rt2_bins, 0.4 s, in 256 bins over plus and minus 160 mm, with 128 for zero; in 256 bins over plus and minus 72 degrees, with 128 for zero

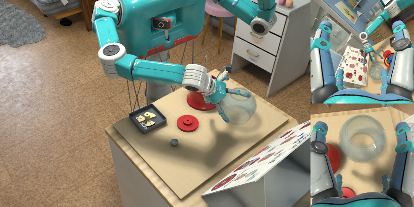R 602 -85 126, 4 69 -72, 69 -54 -47, 126, tips 0 -79 120, 77 0 121, 0 78 121, -78 0 121. L 375 118 409, 35 -93 -7, -94 -35 0, 126, tips 0 73 123, 73 0 123, 0 -73 123, -73 0 123. Camera 1170 -707 863, -64 37 -68, 53 85 -4

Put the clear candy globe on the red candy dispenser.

0 129 133 124 128 128 128 0 128 128 128 128 128 128 128 128 128 128 128 128 128 128 128 128 128 128 0 128 128 128 128 128 128 128 128 128 128 128 128
